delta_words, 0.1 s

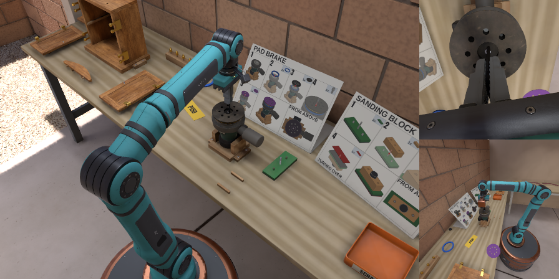R 23 832 1015, 0 100 0, -59 0 -80, 5. Base. Camera 1084, -4 71 70, 100 5 0

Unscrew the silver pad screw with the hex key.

R right 0 cw 38 close 4 B500500500
